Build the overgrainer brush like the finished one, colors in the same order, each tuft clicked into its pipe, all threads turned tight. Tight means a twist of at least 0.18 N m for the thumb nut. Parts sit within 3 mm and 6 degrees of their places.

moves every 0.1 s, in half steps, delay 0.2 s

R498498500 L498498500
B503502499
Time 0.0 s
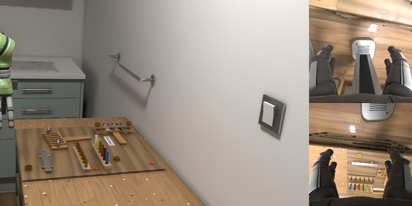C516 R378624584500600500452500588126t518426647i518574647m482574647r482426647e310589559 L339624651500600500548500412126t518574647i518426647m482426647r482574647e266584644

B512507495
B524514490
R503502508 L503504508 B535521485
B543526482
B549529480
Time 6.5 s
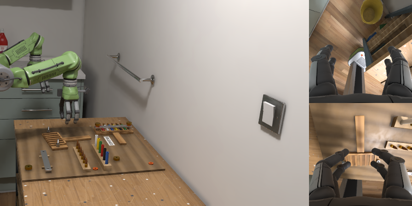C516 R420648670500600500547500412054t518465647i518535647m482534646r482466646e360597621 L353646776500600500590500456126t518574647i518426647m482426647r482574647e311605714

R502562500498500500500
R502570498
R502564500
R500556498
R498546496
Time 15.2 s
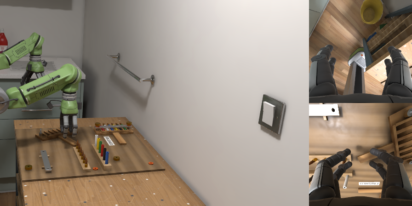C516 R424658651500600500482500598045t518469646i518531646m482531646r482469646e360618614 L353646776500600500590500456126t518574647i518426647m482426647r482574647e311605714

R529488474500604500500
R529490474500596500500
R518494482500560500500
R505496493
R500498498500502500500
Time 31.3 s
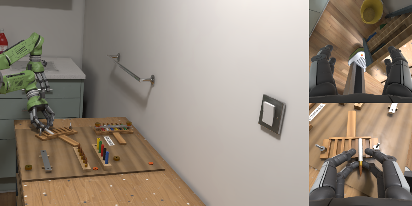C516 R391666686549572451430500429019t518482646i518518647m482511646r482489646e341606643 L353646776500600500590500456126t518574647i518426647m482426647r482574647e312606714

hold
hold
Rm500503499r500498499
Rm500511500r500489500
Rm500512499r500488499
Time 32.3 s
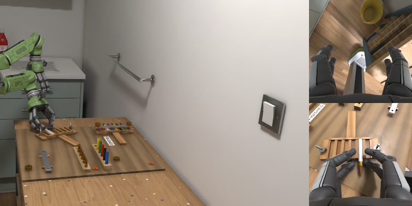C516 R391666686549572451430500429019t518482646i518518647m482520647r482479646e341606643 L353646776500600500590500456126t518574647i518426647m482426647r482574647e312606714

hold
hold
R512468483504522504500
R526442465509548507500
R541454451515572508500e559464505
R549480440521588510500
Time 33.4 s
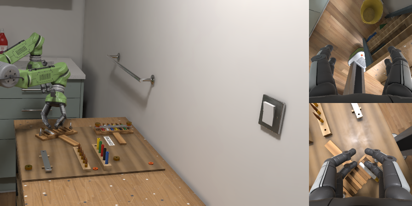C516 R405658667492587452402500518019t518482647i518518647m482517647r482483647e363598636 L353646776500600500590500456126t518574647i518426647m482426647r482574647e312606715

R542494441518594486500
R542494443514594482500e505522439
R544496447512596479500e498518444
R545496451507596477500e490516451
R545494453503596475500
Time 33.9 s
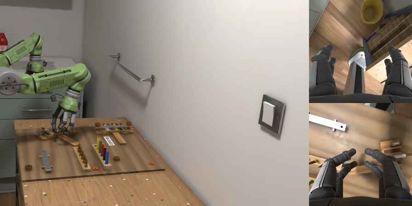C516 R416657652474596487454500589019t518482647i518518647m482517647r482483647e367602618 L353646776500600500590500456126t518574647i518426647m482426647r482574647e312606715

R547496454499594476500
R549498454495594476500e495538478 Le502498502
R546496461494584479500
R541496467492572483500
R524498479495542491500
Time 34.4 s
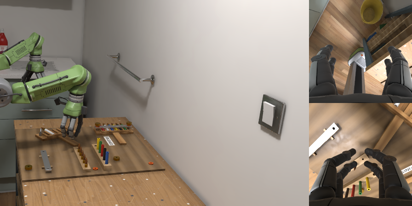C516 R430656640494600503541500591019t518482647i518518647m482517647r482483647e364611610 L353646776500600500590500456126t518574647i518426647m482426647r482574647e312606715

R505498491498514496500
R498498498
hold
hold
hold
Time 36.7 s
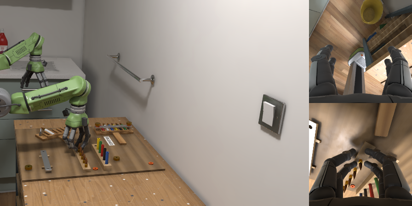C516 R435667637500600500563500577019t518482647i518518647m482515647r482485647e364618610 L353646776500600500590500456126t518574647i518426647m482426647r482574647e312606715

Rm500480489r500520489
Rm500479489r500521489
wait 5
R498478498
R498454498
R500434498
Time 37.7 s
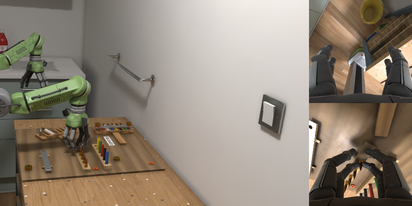C516 R435666637500600500563500577019t518482646i518518647m482510645r482490645e364617610 L353646776500600500590500456126t518574647i518426647m482426647r482574647e312606715

R504424500
R523428509
R546444519
R563470523
R565494523
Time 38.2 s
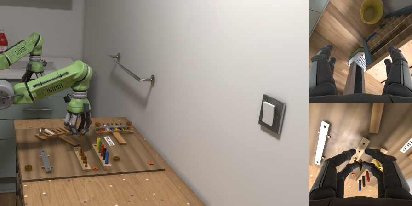C516 R439648639501600500563499577019t518482646i518518647m482510645r482490645e372607613 L353646776500600500590500456126t518574647i518426647m482426647r482574647e312606715

R555504520500500500500
R540504514e534480514
R519500506e517486506
R504500500e504498502
R498500498e500504500
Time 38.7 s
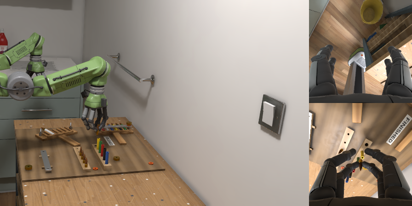C516 R454647644499600499563501577019t518482646i518518647m482510645r482490645e383600617 L353646776500600500590500456126t518574647i518426647m482426647r482574647e311606714

Re500502500
hold
hold
R498510498
R498518498
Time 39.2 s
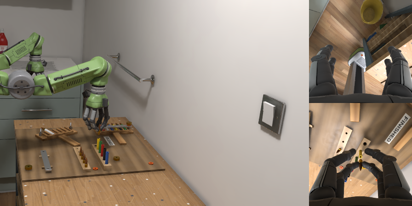C516 R454647644500600500563500577019t518482646i518518647m482510645r482490645e383601617 L353646776500600500590500456126t518574647i518426647m482426647r482574647e311606715

R498520496
R500516498
R500514498
R498510498
R496514498
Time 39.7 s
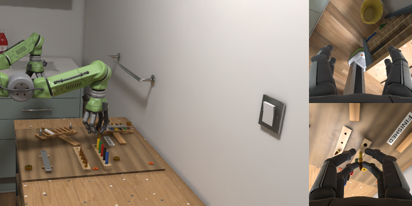C516 R454652644500600500563500577019t518482646i518518647m482510645r482490645e383604617 L353646776500600500590500456126t518574647i518426647m482426647r482574647e311606715

R496518496
R494522497
R494528497
R494534497
R495534494
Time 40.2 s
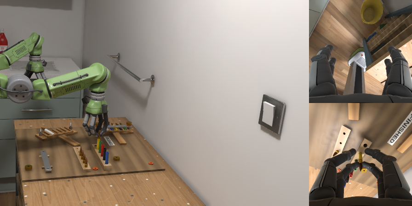C516 R454653644502600500563499577019t518482646i518518647m482509644r482490644e382605617 L352646776500600500590500456126t518574647i518426647m482426647r482574647e312606715

R493534495
R493530495
R495520494
R502488496
R498478498
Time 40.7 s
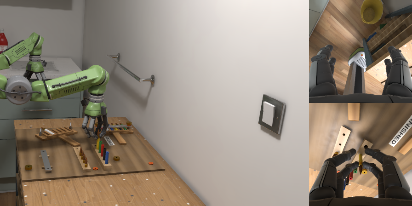C516 R453657644501600499563500577019t518482646i518518647m482511644r482489644e382607617 L353646776500600500590500456126t518574647i518426647m482426647r482574647e312606715

R500472498
R498482498
hold
R500498500
hold
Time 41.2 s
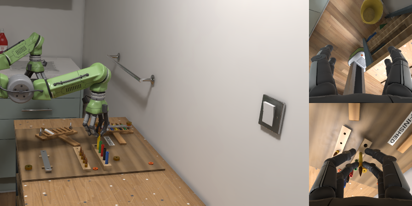C516 R454653644500600500563500577019t518482646i518518647m482511645r482489645e383605617 L353646776500600500590500456126t518574647i518426647m482426647r482574647e311606715

hold
hold
Rm500498498r500502498
Rm500511498r500489498
Rm500510498r500490498
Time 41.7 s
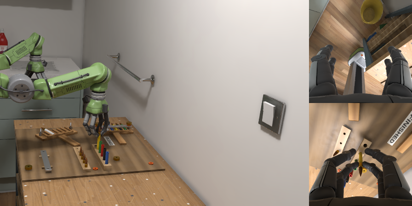C516 R454653644500600500563500577019t518482646i518518647m482511645r482489645e383604617 L353646776500600500590500456126t518574647i518426647m482426647r482574647e311606715

Rm500510497r500490497
Rm500506502r500494502
Rm500501503r500499503
Rm500498504r500502504
hold
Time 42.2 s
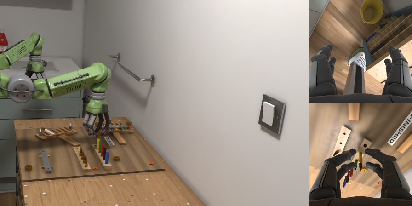C516 R454653644500600500563500577019t518482646i518518647m482522643r482477643e383604617 L353646776500600500590500456126t518574647i518426647m482426647r482574647e311606715

hold
R496508500481500478500
R494516501463500456500
R490518503458500446500
R492518503458500446500
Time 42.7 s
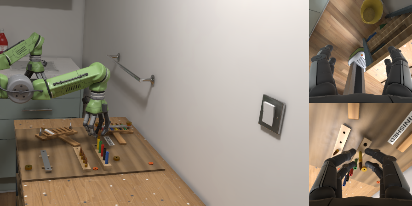C516 R454654644511599490563501577020t518482647i518518647m482520646r482480646e376610620 L353646776500600500590500456126t518574647i518426647m482426647r482574647e311606715

R496520500456500447500
R498518500458500450500
R498512500474500469500
hold
hold
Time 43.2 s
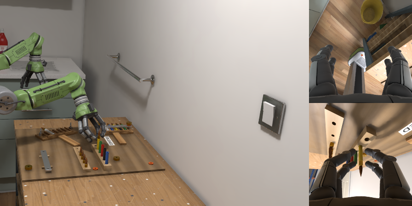C516 R454658644552573456564501577020t518482647i518518647m482520646r482480646e361621623 L353646776500600500590500456126t518574647i518426647m482426647r482574647e312606715

hold
Rm500490500r500508500
Rm500483496r500517496
Rm500483495r500518495
Rm500487495r500515495
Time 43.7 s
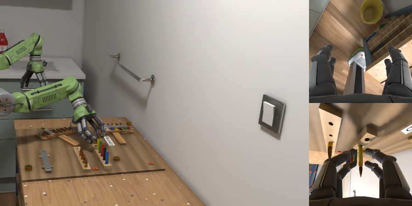C516 R454658644554571455564501577020t518482647i518518647m482512646r482487646e361622623 L353646776500600500590500456126t518574647i518426647m482426647r482574647e312606715

Rm500481491r500519491
Rr500520491
Rr500519491
hold
Rm500481491
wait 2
R498474498
R494452501502494502500
R471456513510466513500
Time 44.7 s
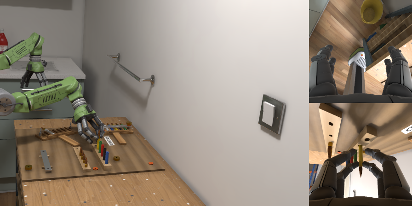C516 R454658644554571455564501577019t518482646i518518647m482511645r482489646e361621623 L353646776500600500590500456126t518574647i518426647m482426647r482574647e312606715

R446470524515436528500
R435486532515418539500
R434500536509410543500
R436508540503406546500
R438510541496404549500
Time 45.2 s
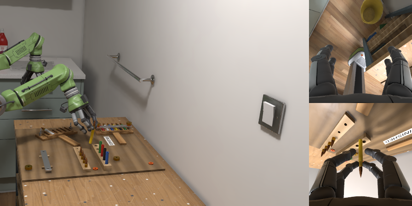C516 R443650651550586489518502598019t518482646i518518647m482511645r482489646e353622614 L353646776500600500590500456126t518574647i518426647m482426647r482574647e312606715

R443512545485402548500
R445510547479402543500
R445508549472404537500
R446508553465404532500
R446510557461406525500
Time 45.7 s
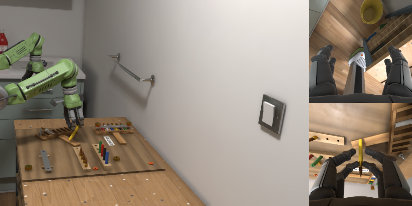C516 R426654664508600505432502574019t518482646i518518647m482511645r482489646e361610620 L353646776500600500590500456126t518574647i518426647m482426647r482574647e312606715

R445510561456406517500
R443512561453404507500
R441512563454404499500e467478582 Le502498502
R441514561457410493500
R440512557462414486500
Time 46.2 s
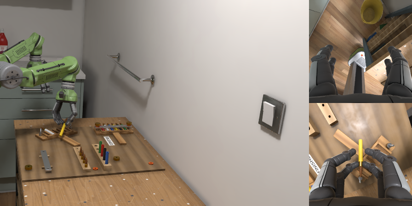C516 R411657680504593465400501491019t518482646i518518647m482511645r482489646e361596642 L353646776500600500590500456126t518574647i518426647m482426647r482574647e311606714

R449510548470426483500
R460510535480444484500
R476506519489468489500
hold
hold
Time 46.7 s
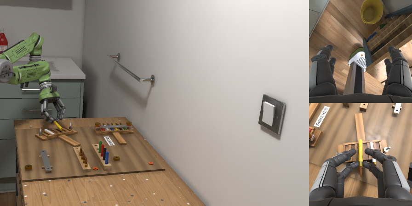C516 R399659694544577454429500430019t518482646i518518647m482511645r482489646e347598650 L353646776500600500590500456126t518574647i518426647m482426647r482574647e311606714

hold
hold
hold
R498498496
hold
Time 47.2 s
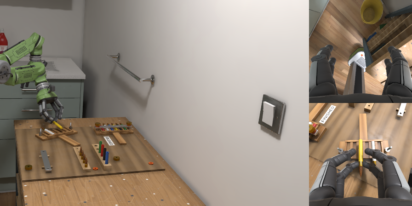C516 R399659694546576454430500429019t518482646i518518647m482511645r482489646e346598650 L353646776500600500590500456126t518574647i518426647m482426647r482574647e312606714

R500498496
hold
hold
R498510496
R498518496500498500500
R500518496e500524498 Le500498502
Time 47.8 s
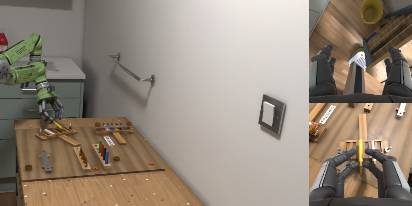C516 R399660694546576454429500429019t518482646i518518647m482511645r482489646e347598650 L353646776500600500590500456126t518574647i518426647m482426647r482574647e312606714

R500516496
R500512498
R500506498
R500504496
R501502494
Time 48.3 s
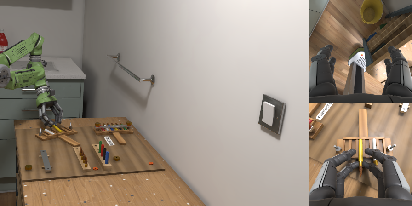C516 R399664694546576455430500429019t518482646i518518647m482511645r482489646e346602650 L353646776500600500590500456126t518574647i518426647m482426647r482574647e311605714

R503500494
R503498494
hold
R500498496
hold
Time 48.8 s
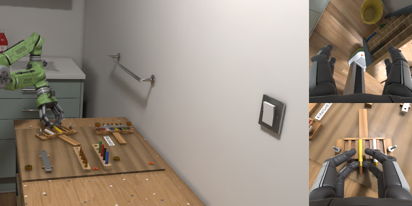C516 R399665693546577455430500429019t518482646i518518647m482511645r482489646e347603649 L353646776500600500590500456126t518574647i518426647m482426647r482574647e311605714

hold
Rm500508500r500492500
Rm500512499r500488499
hold
Rm500507500r500493500
Rm500498501r500501501
Rm500495502r500505502
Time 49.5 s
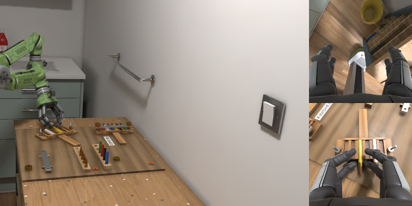C516 R399665693546576455430500429019t518482646i518518647m482521645r482479645e347603649 L353646776500600500590500456126t518574647i518426647m482426647r482574647e311605714

hold
hold
Rm500498500
hold
hold
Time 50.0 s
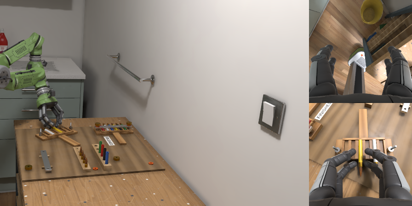C516 R399665693546576455430500429020t518482647i518518647m482517646r482483647e347603649 L353646776500600500590500456126t518574647i518426647m482426647r482574647e311605714

R512468479504522504500
R525444457509548507500
R535456438515572508500
R543482421519590508500
R546494414521598506500
R543494417523598503500
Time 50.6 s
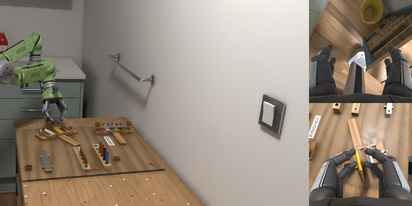C516 R405657682522582448407501463020t518482647i518518647m482516646r482483647e358596646 L353646776500600500590500456126t518574647i518426647m482426647r482574647e311605714

R539494417522598497500
R539494419521598494500e539508433
R537496421519598490500e526506429
R537496423517596486500e512508428
R538498427514596484500e500512432
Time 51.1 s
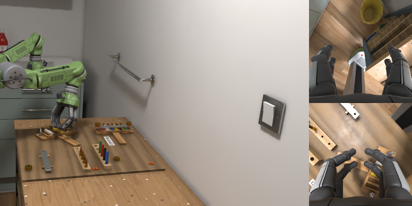C516 R416656661480593468415500553020t518482647i518518647m482516646r482483647e369597628 L353646776500600500590500456126t518574647i518426647m482426647r482574647e311605714

R538498429512598481500e493514436
R540496431506598479500e486524445
R543496435501598478500
R543496439497594478500
R543496441495590478500
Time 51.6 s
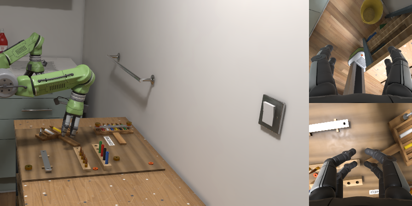C516 R428656641485599500502500600020t518482647i518518647m482516646r482483647e367604612 L353646776500600500590500456126t518574647i518426647m482426647r482574647e311606714

R540500447494580483500
R533500458492566487500
R519498476495538493500
R505498491498512496500
hold
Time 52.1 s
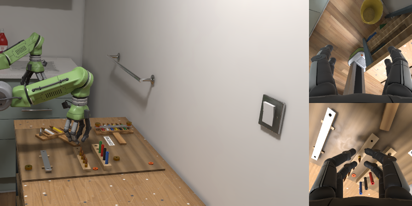C516 R438656629499600501562500579020t518482647i518518647m482516646r482483647e367612607 L353646776500600500590500456126t518574647i518426647m482426647r482574647e311605714

hold
hold
hold
R498500500
hold
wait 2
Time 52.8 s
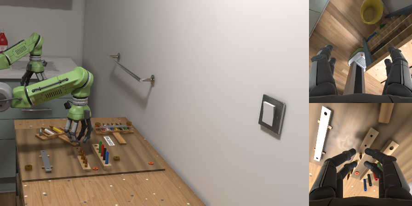C516 R438656629500600500563500577020t518482647i518518647m482516646r482483647e366612607 L353646776500600500590500456126t518574647i518426647m482426647r482574647e311605714

R498514500
R498530500
R500538498
R500536498
R498530498
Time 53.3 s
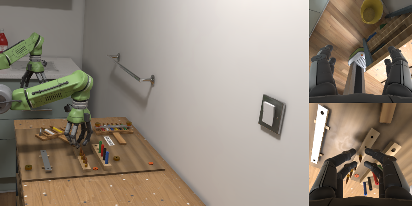C516 R438661629500600500563500577020t518482647i518518647m482516646r482483647e366615607 L353646776500600500590500456126t518574647i518426647m482426647r482574647e311605714

R498522498e498504500
R498512498
hold
hold
hold
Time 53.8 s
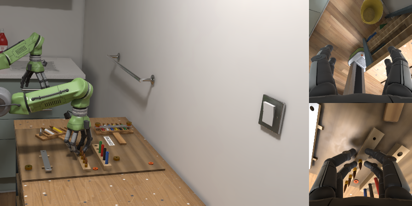C516 R438667629500600500563500577020t518482647i518518647m482516646r482483647e365617607 L353646776500600500590500456126t518574647i518426647m482426647r482574647e311605714

Rm500480491r500519492
Rm500479490r500522490
Rm500481490r500519490
Rm500480489r500521489
Rm500480489
hold
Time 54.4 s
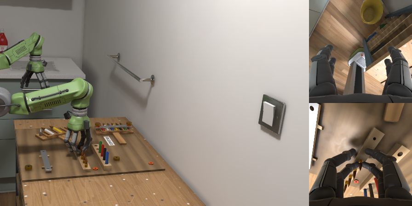C516 R438667629500600500563500577019t518482646i518518647m482509643r482490644e365617607 L353646776500600500590500456126t518574647i518426647m482426647r482574647e311605714

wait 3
R498478498
R498454498
R500434498
R504422502
R525428509
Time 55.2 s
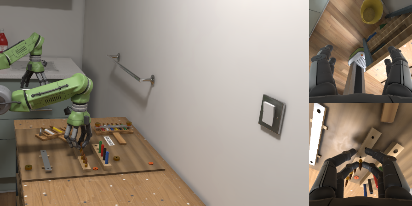C516 R438658629501600500563499577019t518482646i518518647m482509643r482490644e366613607 L353646776500600500590500456126t518574647i518426647m482426647r482574647e311605714

R548444517
R563470523
R563494525
R555504520500500500500
R540504514
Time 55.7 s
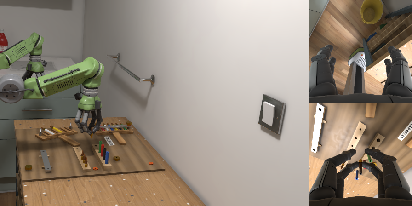C516 R451646634500600500563500577019t518482646i518518647m482509643r482490644e380603612 L353646776500600500590500456126t518574647i518426647m482426647r482574647e311605714

R521500508
hold
R496500498
hold
hold
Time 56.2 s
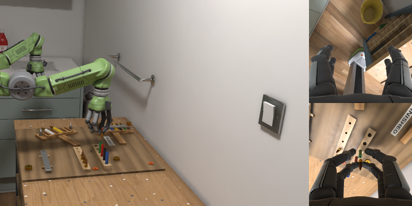C516 R457647636500600500563500577019t518482646i518518647m482509643r482490644e385601614 L353646776500600500590500456126t518574647i518426647m482426647r482574647e311605714

hold
R500500498
hold
hold
R498508496
R498518496
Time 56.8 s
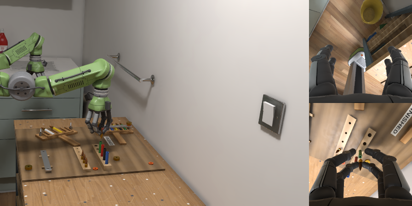C516 R457647636500600500563500577019t518482646i518518647m482509643r482490644e385601614 L353646776500600500590500456126t518574647i518426647m482426647r482574647e311605714

R498520498
R498516500
R498514498
R498512498
R496514498
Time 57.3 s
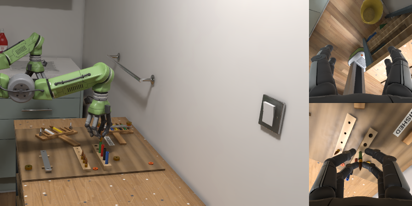C516 R457652636500600500563500577019t518482646i518518647m482509643r482490644e385604614 L353646776500600500590500456126t518574647i518426647m482426647r482574647e311605714

R496516498
R494524497
R494528497
R494534497
R494536497
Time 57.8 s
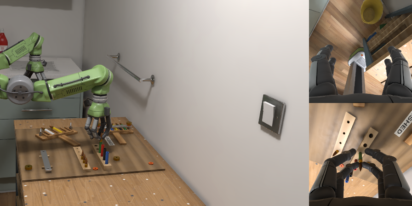C516 R457653636502600500563499577019t518482646i518518647m482509642r482490643e384605613 L352646776500600500590500456126t518574647i518426647m482426647r482574647e311605714

R493534495
R493532495
R496522496
R496512496
R498502496
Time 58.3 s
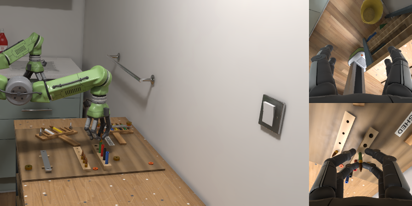C516 R457654636503600499563499577019t518482646i518518647m482509641r482491642e384606614 L352646776500600500590500456126t518574647i518426647m482426647r482574647e312605715

R500494496
R498494498
hold
hold
hold
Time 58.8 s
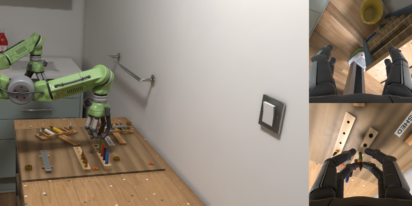C516 R457653636500600500563500577019t518482646i518518647m482509643r482490643e385605614 L353646776500600500590500456126t518574647i518426647m482426647r482574647e311605714

hold
R500498498
hold
R500496498
hold
